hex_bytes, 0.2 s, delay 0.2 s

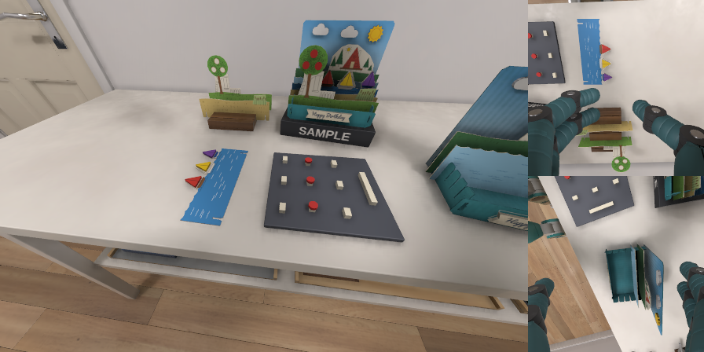R 276 -45 202, 0 100 0, 39 0 92, 126, tips 0 -75 145, 12 74 147, -12 74 147. L -152 -43 282, 0 100 0, -98 0 20, 34, tips 0 26 146, 12 -25 146, -12 -24 146. Base. Head 11 43. Camera 229, 0 68 73, 100 0 0

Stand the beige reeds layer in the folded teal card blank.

800800800800800800000800800800800800800800800800800800800800800800BCF80080080080080080080080080086797477A800800
